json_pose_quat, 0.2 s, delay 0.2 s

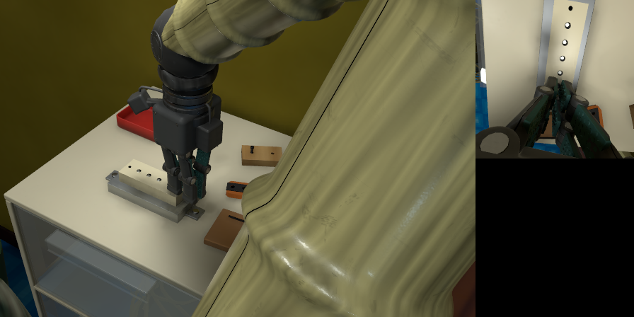R 496 -21 934, 1 0 -100, 99 -16 0, 6. Camera 15 -325 1446, 71 33 -63, 47 -88 7
{"arm": {"position": [0.496, -0.021, 0.934], "rotation": [0.001, 0.760, 0.650, 0.003], "gripper": 0.006}}

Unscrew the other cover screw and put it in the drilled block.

{"arm": {"position": [0.508, -0.016, 0.932], "rotation": [0.000, 0.389, 0.921, 0.001], "gripper": 0.000}}
